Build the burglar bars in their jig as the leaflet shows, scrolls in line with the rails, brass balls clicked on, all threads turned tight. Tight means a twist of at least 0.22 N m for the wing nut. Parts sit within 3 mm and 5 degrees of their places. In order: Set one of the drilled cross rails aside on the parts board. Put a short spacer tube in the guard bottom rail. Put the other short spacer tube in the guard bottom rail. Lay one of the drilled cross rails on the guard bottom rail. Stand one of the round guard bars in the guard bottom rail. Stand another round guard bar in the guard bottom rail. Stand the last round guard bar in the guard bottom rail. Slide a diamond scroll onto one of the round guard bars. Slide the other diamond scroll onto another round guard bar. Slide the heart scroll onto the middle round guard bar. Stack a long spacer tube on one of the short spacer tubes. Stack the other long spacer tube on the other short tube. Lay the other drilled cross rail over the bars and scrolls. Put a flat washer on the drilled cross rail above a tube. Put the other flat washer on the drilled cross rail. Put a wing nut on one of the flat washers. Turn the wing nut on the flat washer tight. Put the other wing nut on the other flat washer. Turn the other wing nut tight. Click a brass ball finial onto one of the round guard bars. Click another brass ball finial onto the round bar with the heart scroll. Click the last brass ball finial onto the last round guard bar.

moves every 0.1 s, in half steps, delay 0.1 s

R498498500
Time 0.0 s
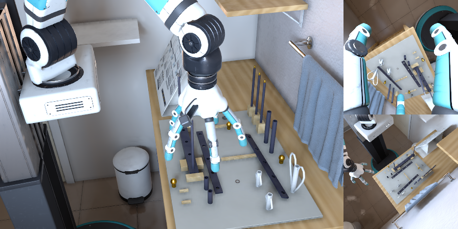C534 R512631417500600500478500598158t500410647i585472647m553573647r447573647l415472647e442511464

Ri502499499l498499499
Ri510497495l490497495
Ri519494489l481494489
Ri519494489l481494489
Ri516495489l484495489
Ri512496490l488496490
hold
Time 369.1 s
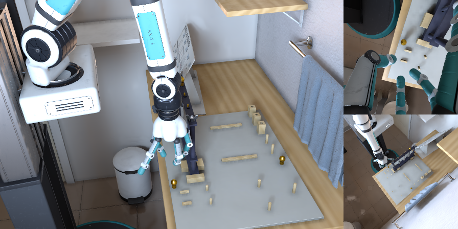C534 R491689469500600500589500453038t500473647i613464629m516522647r484522647l387463629e474529472

R500590516500488500500
R498572508500490500500
R498538502
R498510500
hold
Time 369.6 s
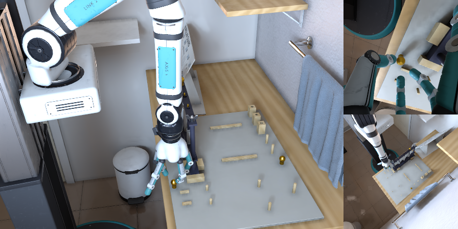C534 R491708472500600500592500461038t500473647i613464629m516522647r484522647l387463629e486543473

hold
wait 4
R500500500
hold
hold
hold
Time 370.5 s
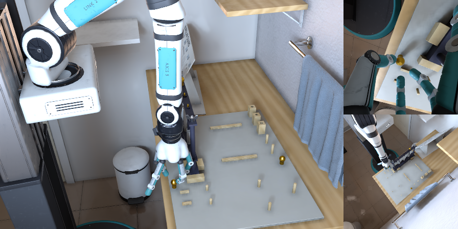C534 R491708472500600500592500461038t500473647i613464629m516522647r484522647l387463629e486543473

R498516500t500504500m498497500r502497500
R496532500t500507500m496494500r505494500
R496534500t500510500m494492500r506491500
R498526500t500505500m497495500r504495500
R498514500t500505500m497496500r503495500
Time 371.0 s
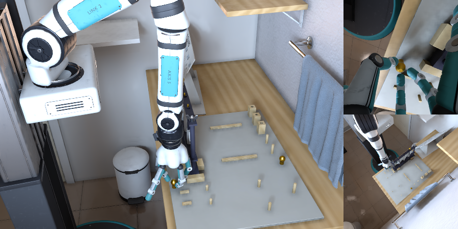C534 R491715472500600500592500461022t500481647i613464629m511515647r489515647l387463629e490550472

Rt500507496i498500502m496494496r504494496l501500501
R498498498t500513493i495501505m493490494r508490493l504501504
Rt500510494i494502505m494492495r506492494l507502506
Ri494502505l507502506
Rt500511494i494502505m493493495r506491495l506502505
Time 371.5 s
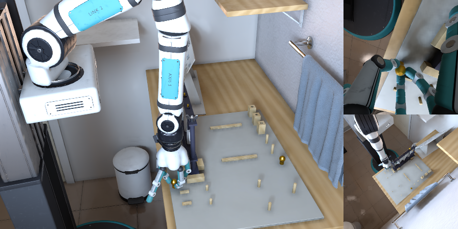C534 R491715472500600500592500461017t500484646i606465635m510513646r490513646l393465635e491551472

Rt500512494i494502505m493492495l506502505
Ri494502505m493492494r507490494l506502505
R498494500t500512493i494502504m493491494l506502504
R498466500t500511494l503501502
R498436498i498501501m494492495r507491494
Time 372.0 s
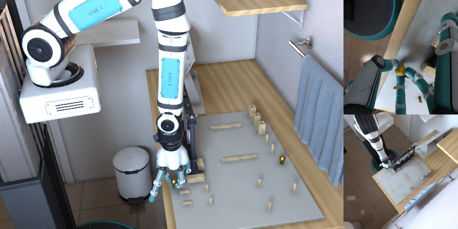C534 R491712472500600500592500461016t500484646i599468641m510513646r490513646l401468640e489548472

R498418494t500510494i497501502l503501502
R496410490500502500500t500511494i495502503
R494404484t500512493m493491494r508490493
R489398476t500513493i497501501m492491494
R487394468i498501501
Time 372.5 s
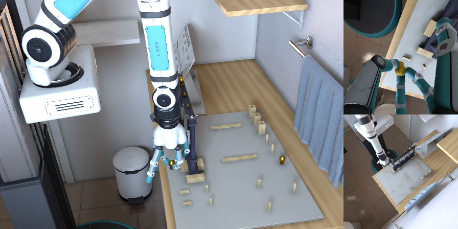C534 R490687469500600500592500460016t500484646i594470643m510513646r490513646l403469642e469525473

R485396460500498500500i498501501
R489406470500490500500i497501501
R496418492500482502500
R507432528500476502500
R520444566500472500500t500512493i498500501m492492494r507490494
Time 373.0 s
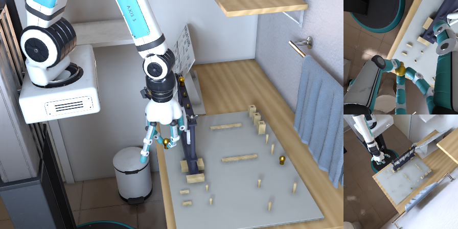C534 R488663466500600500596500471016t500484646i590471644m510513646r490513646l404469642e443509476

R528452589500472500500
R533458597500474500500
R533462599502476500500
R533466601502478500500
R533470601502480500500
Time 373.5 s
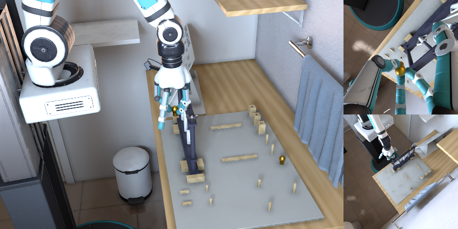C534 R497651492501600499600499495016t500484646i589471645m509513646r490513646l404469642e436507486

R535474601502480500500
R535482603502482500500
R535494603502484500500
R528512583502488500500
R517532554502494500500
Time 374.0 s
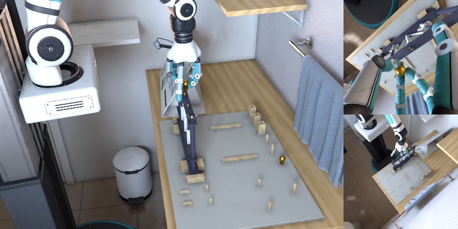C534 R506648519500600499599500511016t500484646i589471645m509513646r490513646l404469642e442509495

R509532526502498500500
R504514508
hold
hold
hold
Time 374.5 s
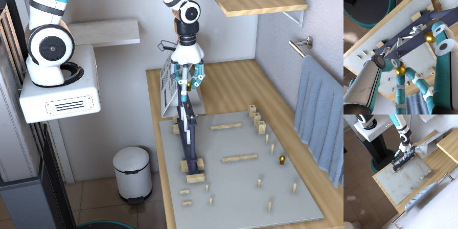C534 R507653523500600500599500512016t500484646i589471645m509513646r490513646l404469642e447512498

hold
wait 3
R496498496
R496498494
hold
hold
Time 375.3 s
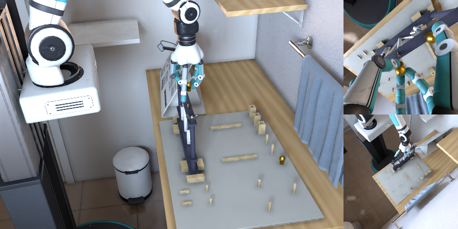C534 R507653523500600500599500512016t500484646i589471645m509513646r490513646l404469642e447511497

R498498498
R488498500502500500500
R478500503
R480504503502500500500
R488506500
R494510498502500500500
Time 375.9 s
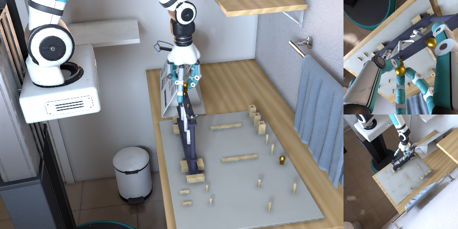C534 R504653524500600501599500512016t500484646i589471645m509513646r490513646l404469642e445511498

R496510498
R498512498
R500512498
R500508498
hold
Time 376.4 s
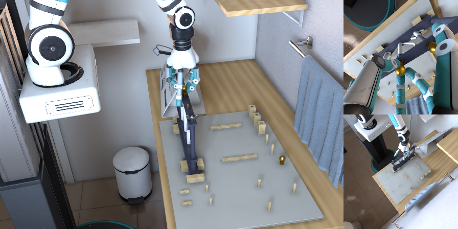C534 R503657524500600502599500512016t500484646i589471645m509513646r490513646l404469642e448512499

hold
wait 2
Rt500506497m496496497r504495497
R498500496t500501500m500499500r500499500
Rt500499500m500501500r500501500
Rm500501500r500501500
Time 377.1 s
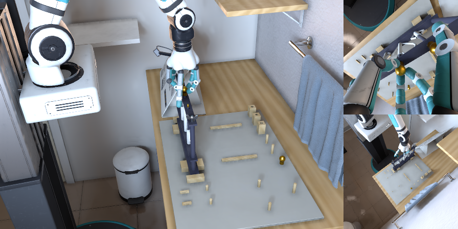C534 R503658524500600502599500512019t500483646i589471645m510514646r489514647l404469642e448512499

Rt500499499m500501499r500501499
Rm501501499r499501499
Rt500495499i502500499m503504499r497504499l499500499
R498494498t500493500i512496493m504505500r496505500l492497494
R498488498t500494501i513496492m503505501l488496491
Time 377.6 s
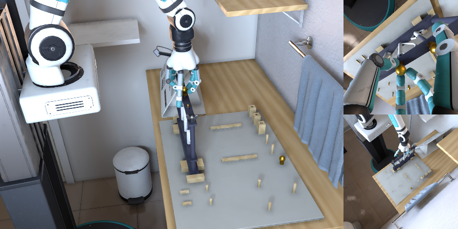C534 R503657524500600502599500512027t500479645i591470644m512517645r487518646l403468641e448512498

R498482498i513496492m502503501l487496490
R498472496498500500500i512496492l490497492
R500466496496500500500i509497493
R498476498i509497493l496499497
R498490498
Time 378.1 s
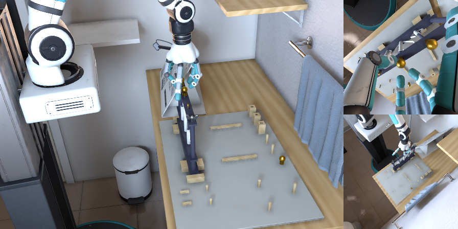C534 R503651524500600500599500512034t500475647i609465633m514520646r485520646l388464630e443510497

hold
Ri501500499l499500499
Rt500502500m500499500r501499500
Rt500505500m498497500r503496500
R500500498
Rt500505500m497497500r503496500
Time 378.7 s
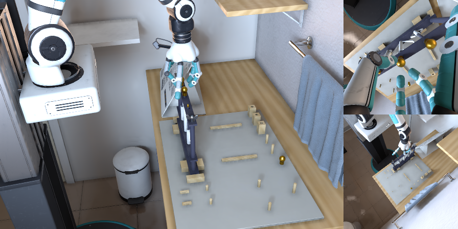C534 R503651524500600500599500512029t500478647i610464632m514519646r486519647l389464631e443510497

Rt500505500m497497500r503496500
R498498496t500505500m497497500r503496500
Rt500505500m498496500r503496500
Rt500505500m498496500r503496500
Rt500505500m498496500r503496500
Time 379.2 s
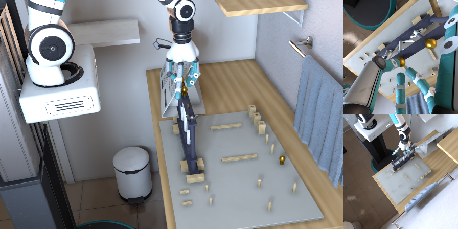C534 R503651524500600500599500512016t500485647i610464632m510514646r490513647l389464631e443510497

Rt500505500m497496500r503496500
Rt500505500m497496500r504495500
Rt500505500m497496500r504495500
Rt500505500m497496500r504495501
Rt500504500m496496500r505494501
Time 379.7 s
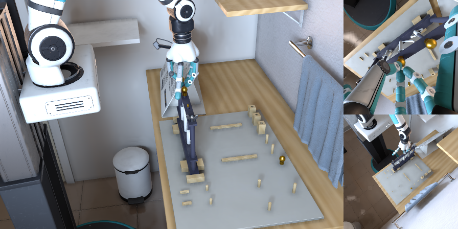C534 R503651524500600500599500512003t500493647i610464632m508509647r494508648l389464631e443510497

Rm495494502
R498500498t500505497m494493499r506494497
Rt500515491i501500499m490489490r512486491l501500500
Rt500509494i493502505m493493491r509491494l508502506
R498500496t500504498i492502507m496498495r506495497l509503507
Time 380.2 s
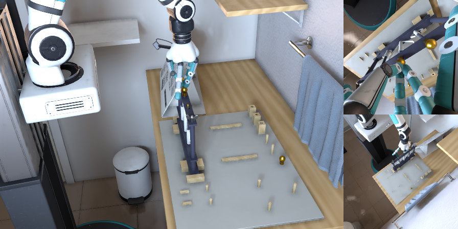C534 R503651524500600500599500512000t500495647i610465632m506505649r494505650l390465632e444510497

R498502496i496501503l504501503
Ri502499499l497499498
R500500498t500504498
R498502498l494498495
R498504498i501500499r506495496
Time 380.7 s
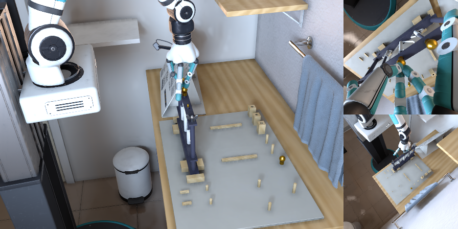C534 R503652524500600500599500512000t500495647i605466636m507506648r495505651l397466638e444510497

R498506498
R498508496
R498510496t500507496i503499497m494495496r507493495l495498496
R498514498i505498496l494498495
R498518498i506498495l493498495
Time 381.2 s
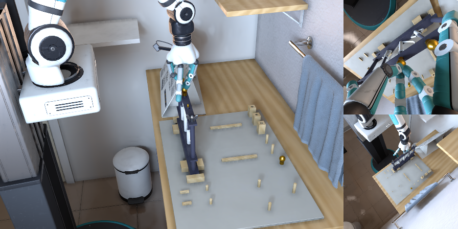C534 R503653524500600500599500512000t500496647i603467638m507506648r494506651l397467638e445511498

R498522498
R498524498
R496526498
hold
hold
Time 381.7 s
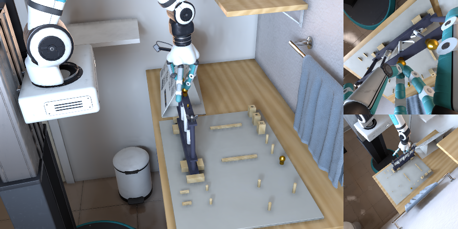C534 R504653524501600500599499512000t500496646i607465635m507507648r494506651l391465633e445511498

R496524498
R496514498
R496502498
R498490498
R498482498i503499497r508491495l501500500
hold
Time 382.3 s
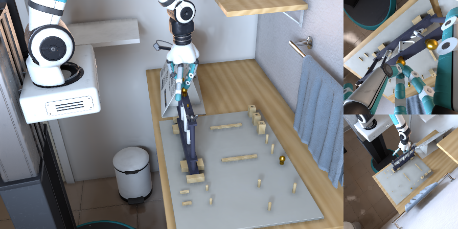C534 R503651524500600500599500512000t500496646i607465635m507506648r494506651l392465633e443510497

R498494496t500507496m494494495l501500501
Rt500508496i503499498m493493495r509490494l501500501
Rt500509495r509490494l502501502
R500496498m492493495
R506482494t500502497m496499496r505496497l499500499
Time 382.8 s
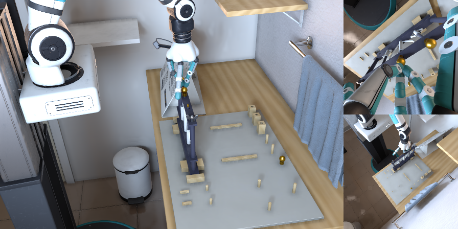C534 R503651524500600500599500512000t500496647i608465633m507506648r495505651l394466635e443510497

R518472490t500487500i503499497m503508498r496508498l496498496
R542488483t500484498i504499496m508515499r490516498l493498494
R565512476t500479500m509515500r489518498
R577536472t500486500m507511501r489517499
R581548470t500492501r495508499
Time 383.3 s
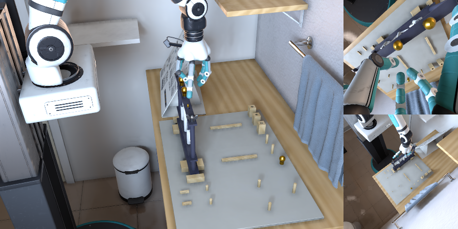C534 R517651519500600500599500512033t500475646i612464629m515519646r486519648l387464629e452514497

R579554470
R577556470
R575558472r500500499
R575558472
R575560472
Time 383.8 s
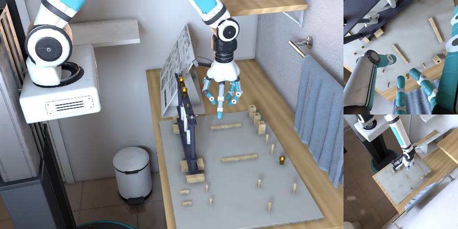C534 R539667512499600500599501512038t500473647i613464629m516522647r484522647l387464629e473528497

R575560472
R573562474
R573562474
R571562472
R571562474
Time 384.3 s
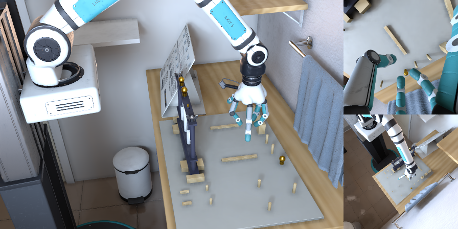C534 R560685505499600500599501512038t500473647i613464629m516522647r484522646l387464629e490549494

R573562474
R573562474
R571562474
R569558474
R560548480
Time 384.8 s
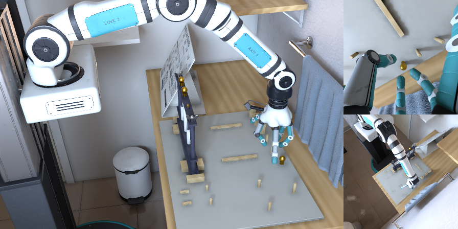C534 R580703498499600500599501512038t500473647i613464629m516522647r484522646l387464629e500577491

R542534487
R522516491
hold
hold
hold
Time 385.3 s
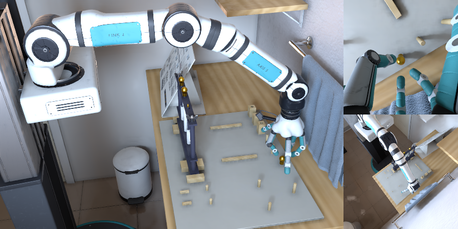C534 R587708496500600500599500512038t500473647i613464629m516522647r484522646l387464629e502588490

hold
R498498500
hold
R498498502
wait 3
R496514500t500503500m498497500r502497500
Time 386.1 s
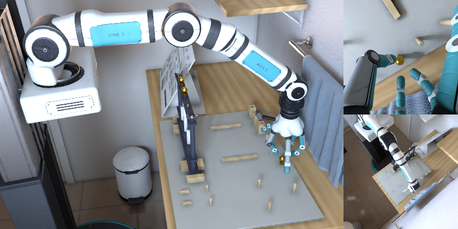C534 R587708496500600500599500512038t500473647i613464629m516522647r484522646l387464629e502588490

R494532500t500507500m496495500r504494500
R496534500t500510500m494492500r506492500
R498526498t500504498i499500501m497497498r502497498l501500501
R496514498t500516492i497501503m491488493r509488493l504501503
Rt500502500i500499500m499499500r501498500l500499500
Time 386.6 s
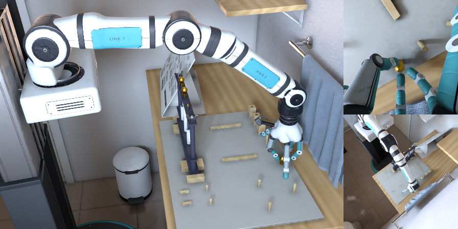C534 R586715496500600500599500512022t500481646i612464629m511515646r489516646l387464629e502595490

Rt500504499i500500501m498497499r502497499l501500500
Rt500515490i496501503m492488492r509487491l503501502
Rt500528478i494502505m485479482r516478481l506502505
Ri492503507m485480482l506502505
Rt500527479i495502504m484480482r515477481l504501503
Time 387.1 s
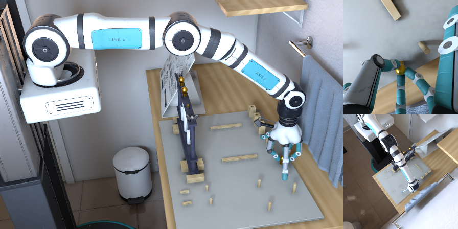C534 R586715496500600500599500512015t500486643i605466636m509512644r491514645l395466636e502595490

Rt500527479i497501502m483479481r516476480l502501502
R498494500t500523484i497501502m486482485r514479484l502501501
R490474500t500519488m488485489r512482487
R478450503l501500500
R458432505t500521485m487484487r513481485l504501502
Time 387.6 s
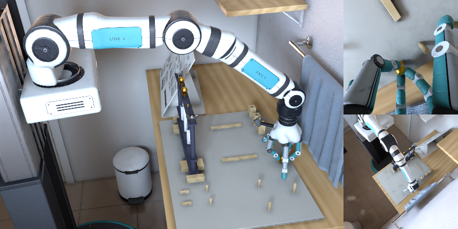C534 R585712497500600500599500512015t500485644i597469642m509512644r491514645l401468640e502587490

R438424506t500521486m487485487r513482486l506502503
R428418506t500520486r512482486l506502504
R424418508t500523484m486483486r514480484l506502503
R422420508t500525481m484481483r515478481
R422422508t500526479m484481482r516477480l502501501
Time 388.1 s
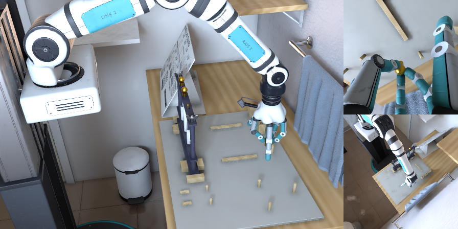C534 R567691499501600500599499512014t500485644i596469642m509512644r491513645l408470644e493554491

R422424508t500526480l502501501
R420424508
R418424506t500526480m483480482
R418426506
R418428508
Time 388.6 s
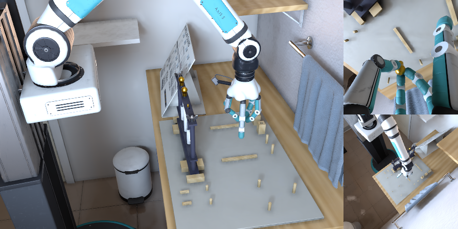C534 R545670501501600500599499512014t500486643i596469642m508512644r491513645l410471645e475529492

R416430508
R412434506
R410438506r517476479
R410448508
R412462508
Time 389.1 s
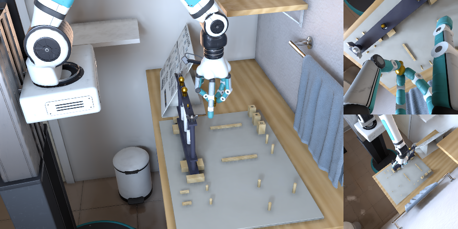C534 R521652503501600500599499512014t500486643i596469642m508512644r491513645l410471645e451513491

R434492506
R462520501
R484522498t500524482m483482482r516477480l501500500
Rt500519487i502499498m486486487r514481485l502501501
Rt500517489m487487489r512483487
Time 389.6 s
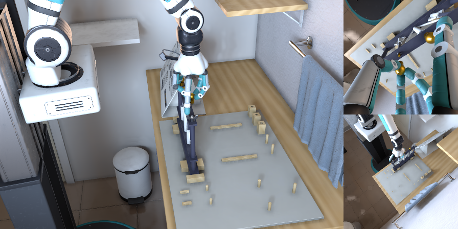C534 R509653505500600500599500512014t500486643i596469642m508512644r490513645l411471645e447511491

Ri503499498
Rr513483486l500500499
hold
hold
hold
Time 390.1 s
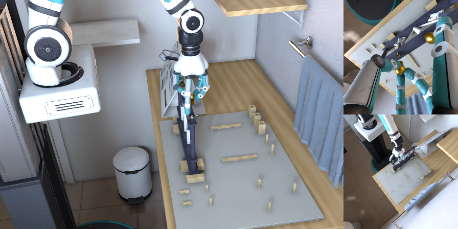C534 R509653505500600500599500512014t500485644i597468642m508512644r490513645l412472645e447511491

hold
hold
Rt500517489m487488489r512483487l499499500
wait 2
R490500500502500498500
R482500502
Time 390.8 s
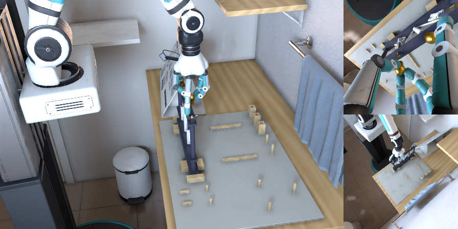C534 R508653505500600501599499512015t500485644i597468642m508512644r490513645l411471645e446510491

R482500502502500498500
R486504502502500498500
R492508500
R496510498
R498512498
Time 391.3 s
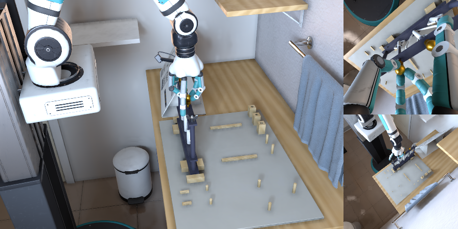C534 R506655506502600502599498512015t500485644i597468642m508512644r490513645l411471645e446510491

R498512498
hold
hold
Rt499516490r513483487
hold
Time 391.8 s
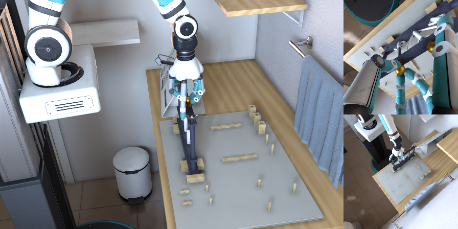C534 R506657506502600502599498512015t500485644i597468642m508512644r490513645l411471645e447511491

hold
R500500498t500509495i501500499m493494495r507491494
R500502498t500501500i501500500m500500501r500499500
Rt500499500m500501500r500501500
Ri501499499m500501500r500501500
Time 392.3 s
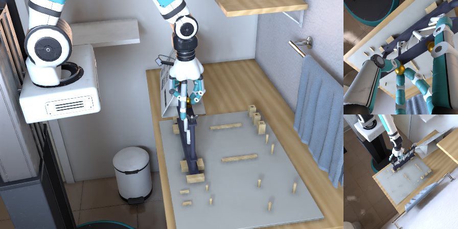C534 R506657506502600502599498512017t500484645i596469642m509513645r489514646l411471645e447511491

Rt500499499m500501499r500500499
Rt500499499i501500500m501501499r500501499l498500499
R498498496t500496500m502503500r498503500
R498496496i501500500m502503500r498503500
R498488498i502499499m502503500l497499498
R498482498t500498501i509497493m503503501r498502501l488496493
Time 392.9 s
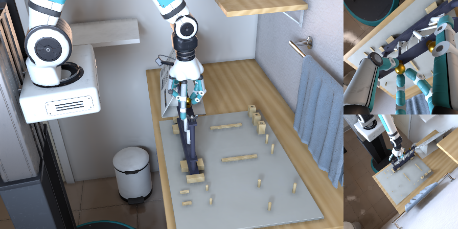C534 R506657506502600502599498512025t500479645i597468642m511516645r487517645l409471644e447511491

R498474498500500502500t500497501i510497493m503503501r499502501l485495491
R498470496498500502500t500497502i507498495m503503502r499502501l487495492
R498480496498500502500i510497491r499502501l490497493
Rt500498501i508497493l492497493
R500498498i506498495
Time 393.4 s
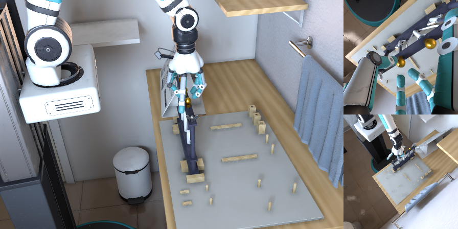C534 R505651505500600501599500512032t500476647i607465634m514520646r486519646l393465634e443509490

Ri504499497l496498496
Rt500502500m499499500r501499500l497499498
Rt500505500m497496500r503496500
R500500498
Rt500505500m497496500r503496500
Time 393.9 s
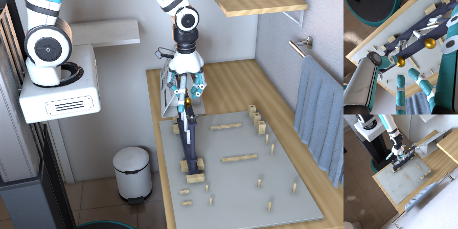C534 R506651505500600501599500512029t500478647i611464631m513518647r487518647l387463629e443509490

Rt500505500m497496500r503496500
R498498498t500505500m497496500r503496500
Rt500505500m497496500r503496500
Rt500505500m497496500r503495500
Rt500505500m497496500r503495500
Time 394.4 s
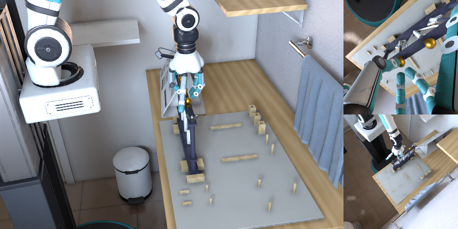C534 R506651505500600501599500512015t500485647i611464631m509513647r491513647l387463629e443509490

Rt500505500m497496500r503495500
Rt500505500m497495500r504495500
Rt500505500m497495500r504495500
Rt500505499m495494501r505494501
Rt500504498m494494500r506494499
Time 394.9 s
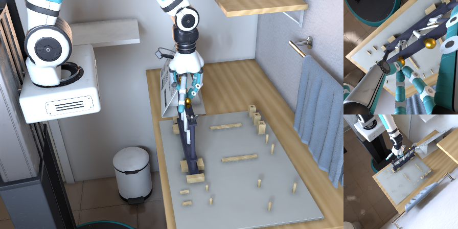C534 R506651505500600501599500512001t500493647i611464631m507507649r494506649l387463629e443509490

Rt500516490i499500500m489487489r512486490l503501502
R498500498t500527479i497501503m482478477r520476478l505502505
Rt500523483i491503507m484482481r517480483l506502505
R498500498t500516490i491503507m488487488r513486489l506502505
R498500498t500508495m492493493r509491493l507502506
